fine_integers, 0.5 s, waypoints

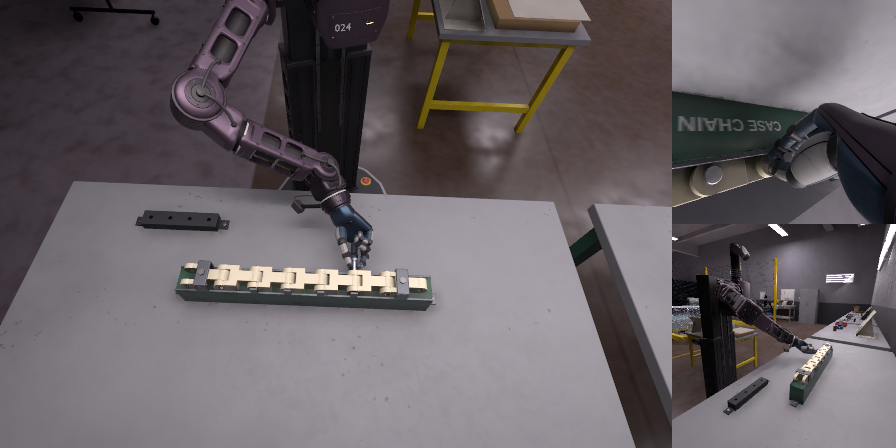R 585 -152 75, 97 -26 4, 21 68 -71, 1, tips 13 32 104, 20 43 105, 5 48 105, -8 34 51, -18 34 46. Base. Camera 866 -295 739, -49 18 -86, 30 95 3
58535,-15215,7483,-4128,15395,-8239,121,1260,3160,10416,1970,4255,10512,490,4827,10534,-846,3425,5135,-1785,3378,4631,0,0,0

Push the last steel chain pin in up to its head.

57939,-14874,7504,-4126,15395,-8240,2537,1260,2060,10416,1944,5810,10473,493,5845,10509,-845,3325,5349,-1786,3378,4731,4,25,0
